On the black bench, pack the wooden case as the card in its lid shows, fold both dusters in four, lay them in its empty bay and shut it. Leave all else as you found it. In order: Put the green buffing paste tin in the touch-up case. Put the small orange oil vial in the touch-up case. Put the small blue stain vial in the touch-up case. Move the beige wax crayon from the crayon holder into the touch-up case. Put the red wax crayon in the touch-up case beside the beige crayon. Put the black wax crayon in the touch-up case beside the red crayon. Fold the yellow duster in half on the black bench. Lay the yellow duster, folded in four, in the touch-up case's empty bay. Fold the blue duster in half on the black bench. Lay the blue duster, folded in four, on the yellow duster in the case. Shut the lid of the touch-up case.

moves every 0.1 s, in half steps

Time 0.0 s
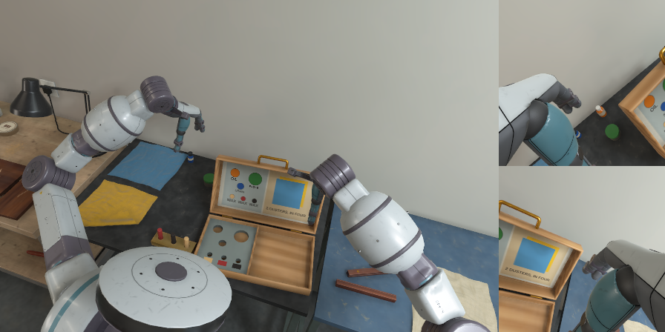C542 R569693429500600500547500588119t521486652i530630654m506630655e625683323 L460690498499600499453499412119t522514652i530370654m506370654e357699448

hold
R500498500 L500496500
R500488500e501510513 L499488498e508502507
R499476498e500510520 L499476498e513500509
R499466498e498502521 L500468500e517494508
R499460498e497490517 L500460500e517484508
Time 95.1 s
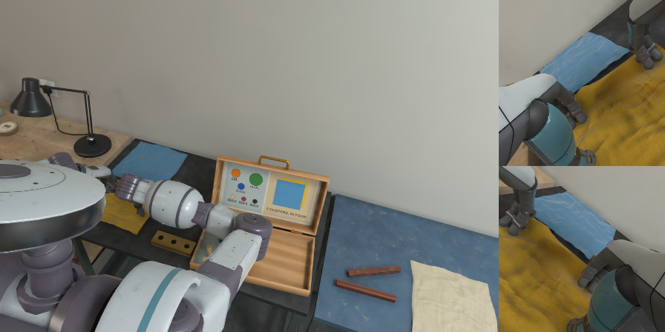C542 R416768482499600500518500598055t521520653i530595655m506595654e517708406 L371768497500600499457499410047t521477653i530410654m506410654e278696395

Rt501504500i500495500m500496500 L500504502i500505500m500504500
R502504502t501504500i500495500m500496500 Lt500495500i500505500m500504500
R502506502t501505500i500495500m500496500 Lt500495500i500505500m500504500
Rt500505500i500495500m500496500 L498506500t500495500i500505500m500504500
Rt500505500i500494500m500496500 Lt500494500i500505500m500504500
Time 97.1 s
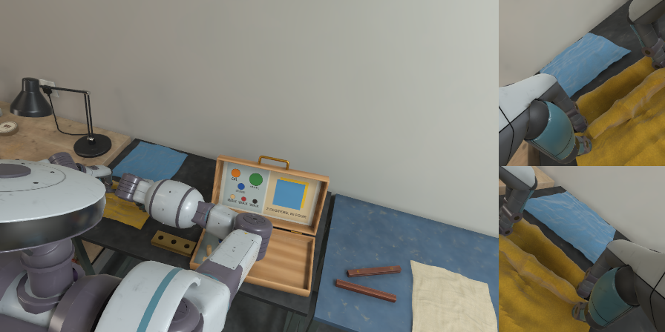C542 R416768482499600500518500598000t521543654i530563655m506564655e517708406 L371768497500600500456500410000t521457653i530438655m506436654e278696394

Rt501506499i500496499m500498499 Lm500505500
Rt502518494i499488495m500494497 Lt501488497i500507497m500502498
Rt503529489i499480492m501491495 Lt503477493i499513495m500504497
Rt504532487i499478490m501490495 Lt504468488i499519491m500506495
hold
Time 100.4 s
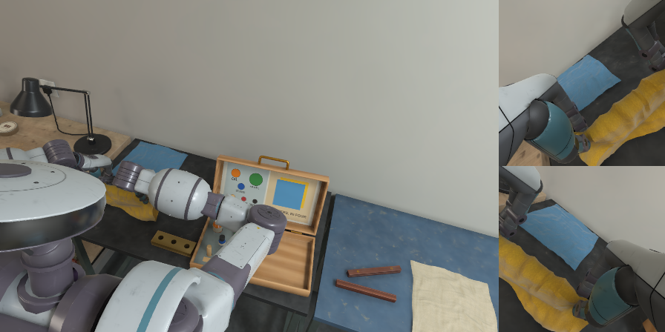C542 R421746471500600500518499598000t521545653i529562655m506560653e526700407 L378746485500600501456501410000t520454653i528437655m506439653e274688394

R477554431e495534483 L477556429
R479558433e492540481 L479558431
R480554437e491538483 L478554435
R478552439e489536484 L478550439
R479548443e489534486 L481546442
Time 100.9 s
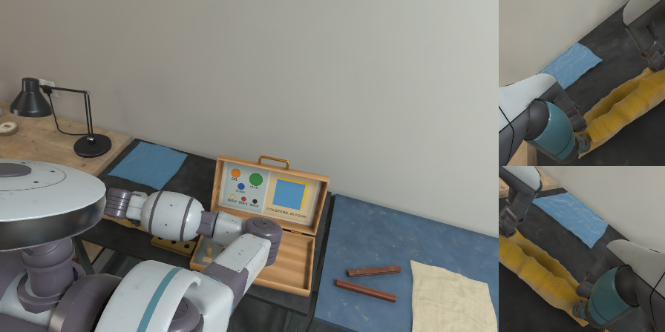C542 R416760455500600500518500598000t521545653i529562655m506560653e524709403 L372759469500600501456501410000t520454653i528437655m506439653e267681383

R483540450e491530485 L485542450498500498500
R486534458e492524489 L486536458
R490526467 L488526468
R494516481 L492514481
L499506492
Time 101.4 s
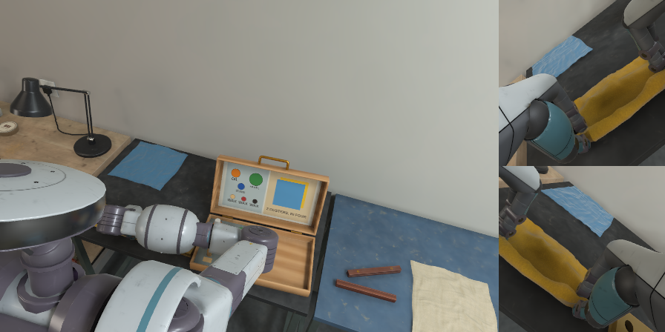C542 R413766446500600500518500598000t521545653i529562655m506560653e522714400 L369766461501600500456501410000t520454653i528437655m506439653e264677379

hold
hold
hold
R500502498t504528489i500481492m500495497 L500500498t504474490i501518492m501504498
Rt502514495i501494497m500504499 L500502498t503487496i502505497m500496500
R500504498t501499499i501511501m500513501 L500504498t502502500i502491500m500487502
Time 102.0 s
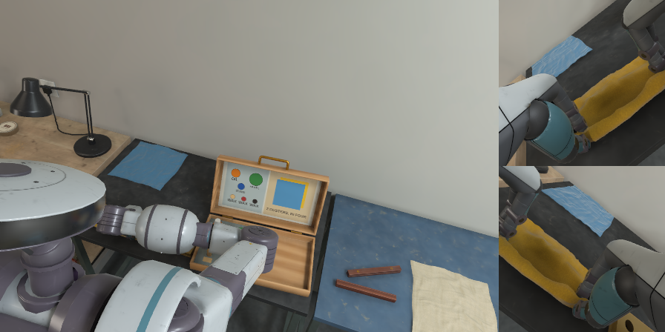C542 R413766446500600500518500598000t521545653i528563655m506561653e522715400 L369766460501600500456500410000t520454653i528436655m506437653e264677379

R500502498t501493500i502515501m500516501 L500504498t501508501i501487500m500485502
R499504494t501491501i501518501m500515502 L497502493t501510501i500486500m500487501
R496502489t500493501i500508499m500507501 L496502489i500491500m500494500
R494502479i500501499m500502500 L494502481t500502500i500498500m500499500
R491500473m500499500 L491502475
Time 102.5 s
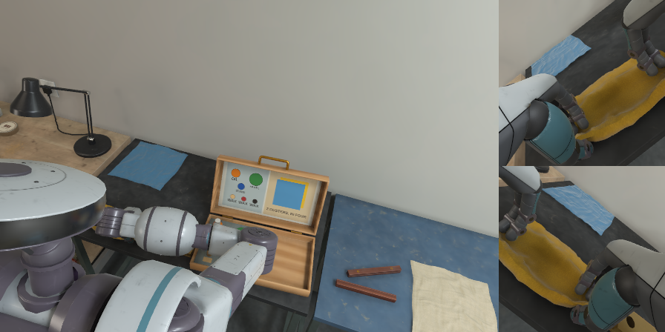C542 R412767444500600500518500598020t522539653i530579655m506578655e522716399 L369767458501600500456500410020t522462653i530422654m506422654e263676378

R491500473 L489500472
R492498477 L491496475
R495486485e497494505 L497486484
R497472494e498486511 L497472494
R500458500e499480514 L500458500
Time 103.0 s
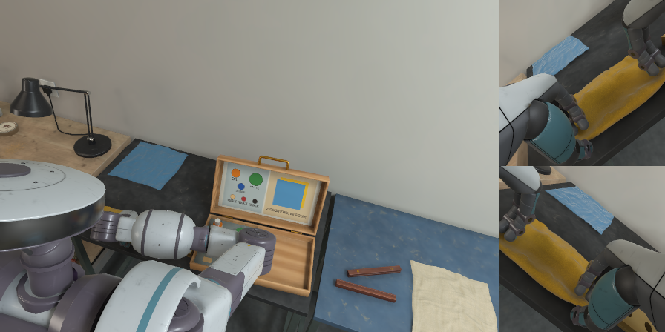C542 R410764439500600500518500598019t521538653i530578655m506578655e521716400 L367764454501600500456501410018t521461653i530423655m506423655e261669376

R500458498 L500458500
R500468500 L500470500
L500488500
hold
hold
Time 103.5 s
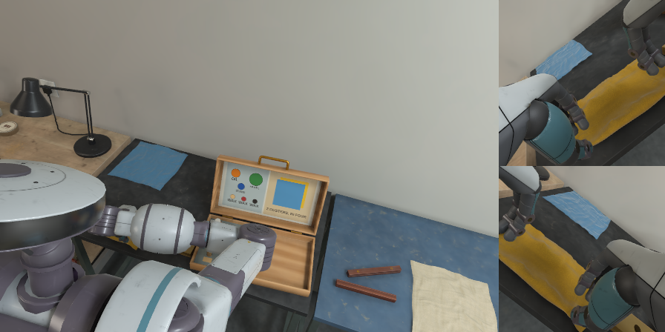C542 R411758439500600500518500598019t521538653i530578655m506578655e520714401 L367758453501600500456500410018t521461653i530423655m506423655e260665375

hold
R503500504500492500500t500497500i500503500m500503500 L500498500500506502500t500503500i500497500m500497500
R503500507500484500500t500494500i500507500m500507500 L502498500502514502500t500507500i500493500m500493500
R508498513498476502500t500491500i500510500m500510500 L502498502502524502500t500510500i500490500m500490500
R511498516498470502500t500489500i500511500m500511500e546470494 L504500501502532500500t500511500i500489500m500489500
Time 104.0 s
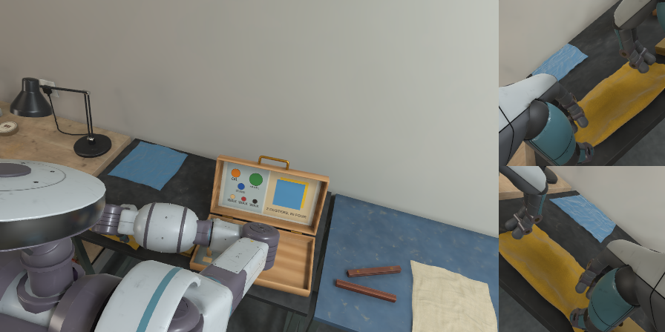C542 R411758440500600500508500600030t521533654i530584655m506584655e524712401 L367758454500600501448501415030t521467653i530417655m506416654e260665375

R514498522498464502500t500488500i500511500m500511500e553464492 L505500503502536500500t500511500i500489500m500489500
R514500522499460504500t500488500i500511500m500511500e553462492 L503500504502538502500t500511500i500489500m500489500
R514500522499460504500t500491500i500508500m500508500 L503500504502538502500t500509500i500491500m500492500
R515498524499460504500m500505500 L503498504502538502500t500506500m500495500
R513498524499460504500 L505498503502538500500
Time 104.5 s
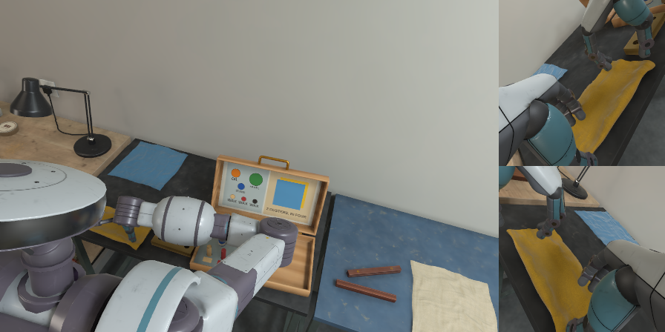C542 R414758446499600498475501597060t521518654i530598655m506598655e536703399 L368758454499600503423501436060t521482653i530401655m506402655e260664376

R512500522497460505500 L505500503502540502500
R514500522496462503500e535460493 L505500503502540502500
R513496524499462504500e530456498 L505500503502538502500
R511498524499462504500 L505500503502538502500
R508502521499462504500 L506502501502538502500
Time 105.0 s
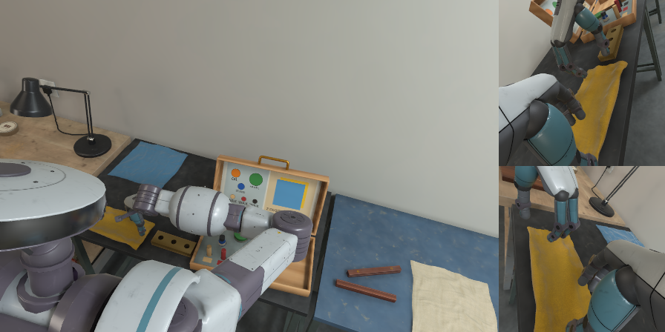C542 R417758451498600496445502583061t521517654i530599655m506599655e544694398 L370758455500600505406502465062t521483653i530401655m506401655e262668378

R504500524498462502500 L510500500502538502500
R502500524498462502500 L512502500502536500500
R496502523497464505500 L514502499502534502500
R492504522497466505500e491466520 L514504499502534502500
R484504523498466502500 L520504496500534502500e517532523
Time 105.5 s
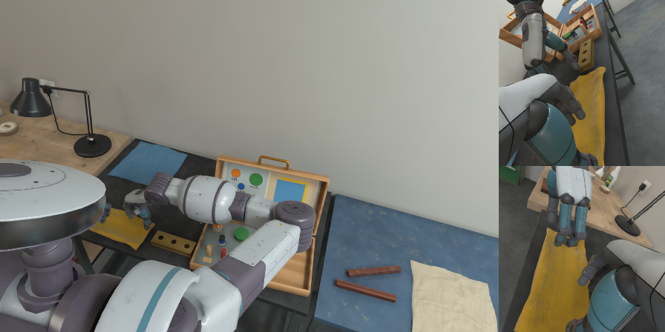C542 R417759456497600494421501562061t521517654i530599655m506599655e544686401 L373758455501600507400502496062t521483653i530401655m506401655e265675382

R476504525498466502500 L526506495500534502500
R460508528498468502500 L535510491502532502500
R446514528498472502500 L544514486502528502500
R430516527498476502500 L552516484500524502500
R426514526500480502500 L554514484500520502500
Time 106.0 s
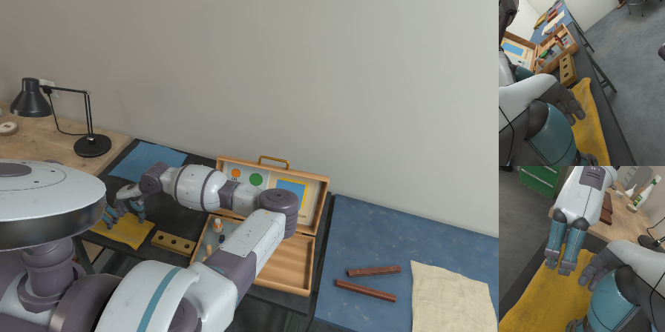C542 R406761463497600492408501539061t521517654i530599655m506599655e532684410 L382761452502600508402500522062t521483653i530401655m506401655e271686389

R433512521500484502500e433512531 L548514485500516500500
R450510515500488500500 L536510487500512500500
R471506509500494500500 L521506492
L509502496
hold
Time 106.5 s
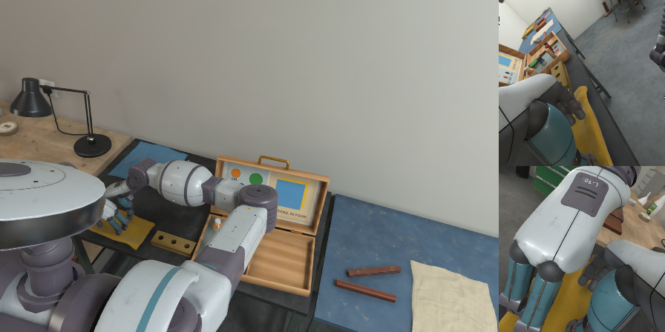C542 R395763467498600491405501531061t521517654i530599655m506599655e520686415 L390763450503600508405500530062t521483653i530401655m506401655e275692393

hold
hold
R500508500500504500500 L496508503500504500500
R503522504500510500500 L495522507502512500500
R505532503500512500500 L495530507500514500500
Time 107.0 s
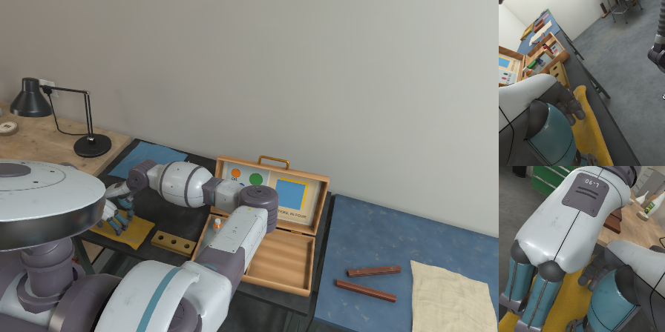C542 R395765467497600491406500533061t521517654i530599655m506599655e521687414 L389765450503600508406500534062t521483653i530401655m506401655e276693393

R505528503 L499524504500508500500
R502516500 L500514502
R502512498500502500500 L500508500
L500508500
hold
